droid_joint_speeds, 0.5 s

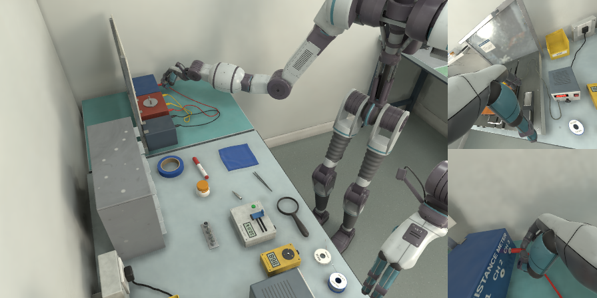R joints 18 20 64 71 -17 -37 81, 380 -1000 36, 65 -39 -65, -52 -85 0, 0, tips 23 44 134, 28 68 137, 9 56 79. L joints 45 38 -14 96 37 -87 14, 754 393 321, 0 0 -100, -100 0 0, 119, tips 21 13 152, 30 -130 154, 6 -130 154. Torso joints 569. Base. Camera 1286 408 1088, -51 -52 -69, -70 71 -2

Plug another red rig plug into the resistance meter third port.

[0.05, 0.01, 0.01, -0.08, -0.03, 0.11, 0.03, 1.00, 0.000, 0.000, 0.000, 0.000, 0.000, 0.000, 0.000, 0.000, 0.000, 0.00, 0.00, 0.00, -0.01, 0.00, 0.00, 0.00, 0.00, 0.000, 0.000, 0.000, 0.000, 0.000, 0.000, 0.000, 0.000, 0.000, 0.000, 0.000, 0.000, -0.002]
